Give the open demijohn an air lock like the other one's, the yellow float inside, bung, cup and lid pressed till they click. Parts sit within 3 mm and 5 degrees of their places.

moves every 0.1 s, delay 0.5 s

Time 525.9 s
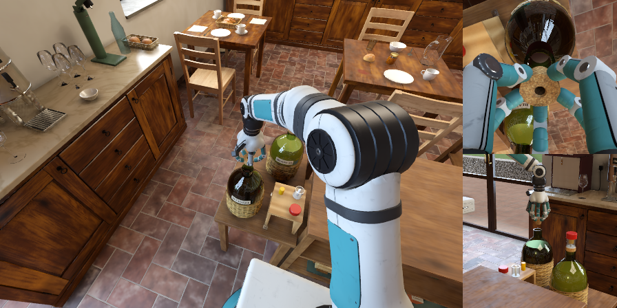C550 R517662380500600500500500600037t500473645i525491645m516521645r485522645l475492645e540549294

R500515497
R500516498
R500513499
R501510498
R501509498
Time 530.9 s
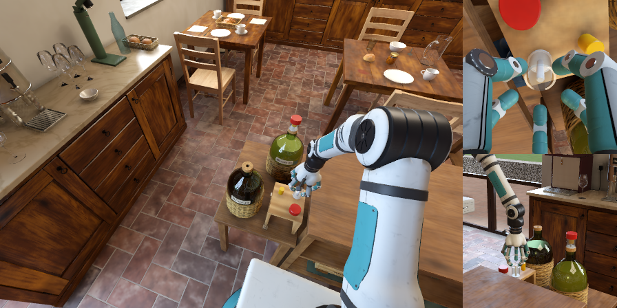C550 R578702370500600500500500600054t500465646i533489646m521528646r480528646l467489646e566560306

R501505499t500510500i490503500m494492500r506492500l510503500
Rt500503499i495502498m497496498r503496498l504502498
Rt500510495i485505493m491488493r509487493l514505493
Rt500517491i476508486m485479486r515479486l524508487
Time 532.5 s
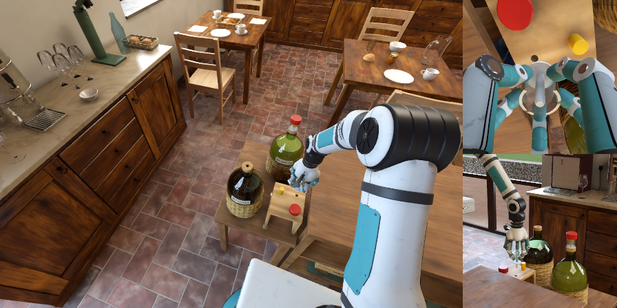C550 R573693371500600500500500600035t500474645i525492645m515521645r485520645l476492645e564556303

R463467505
R460470505
R458472506
R457476506
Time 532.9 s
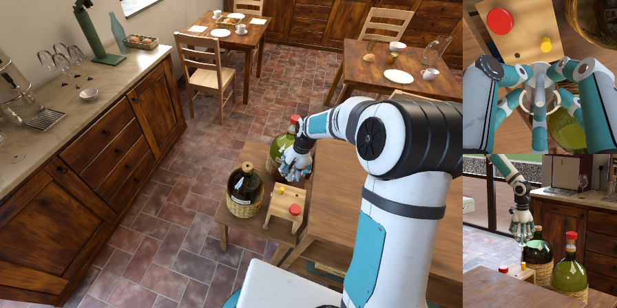C550 R560675373500600500500500600035t500474645i525492645m515520645r485520645l476492645e558548295

R456480506i471508482m484476484r519478483l527507484
R457486506
R461492505
R471499503
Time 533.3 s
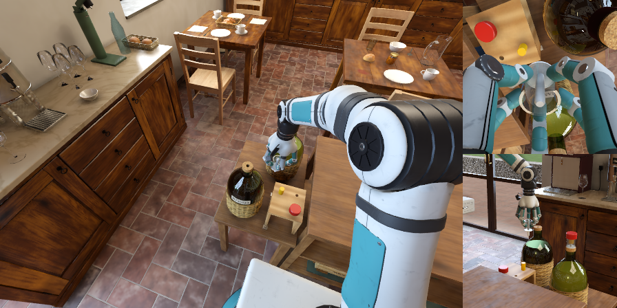C550 R540660376500600500500500600035t500474645i525492645m515520645r485520645l476492645e550544289

R482502501
R493502500
hold
hold
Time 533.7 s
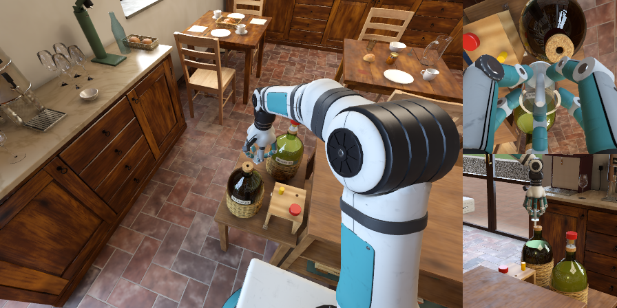C550 R522654379501600500500500600035t500474645i525492645m515520645r486520645l476493645e543545290

hold
R500503498
R500508498t500520489i471509482l527506484
R500510498
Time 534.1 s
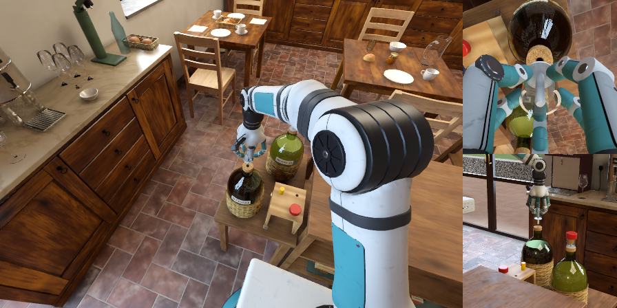C550 R517655379500600500500500600035t500474645i525492645m515520645r486520645l476493645e541546291

R501509498
R501510498
R501511498
R501511499
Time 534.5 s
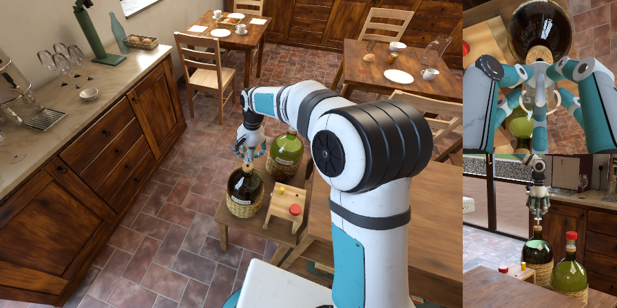C550 R516656379500600500500500600035t500474645i525492645m515520645r486520645l476493645e541547291

R500510499
R500510499
R501509498
R501508498
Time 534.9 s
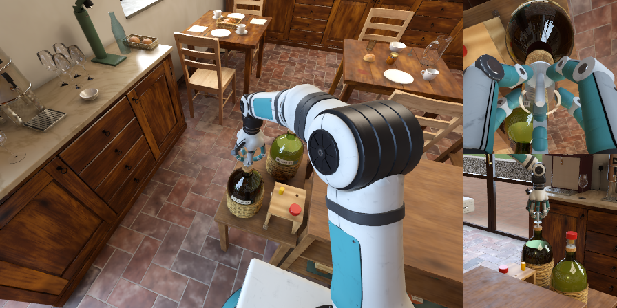C550 R516661379500600500500500600035t500474645i525492645m515520645r486520645l476492645e540548293

R501510497l527505484
R501513497
R500515497i472509482m483476482r517476482l527509483
R500516497
